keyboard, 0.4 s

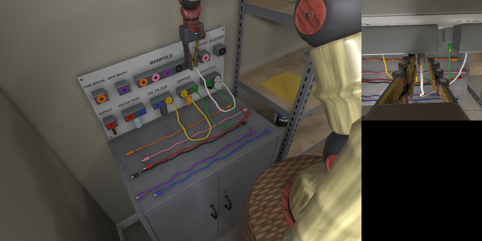R -1 482 888, -4 100 6, 86 0 51, 23. Base. Camera 781, -8 68 73, 99 11 0

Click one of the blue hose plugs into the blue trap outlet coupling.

> d3 r18 s7
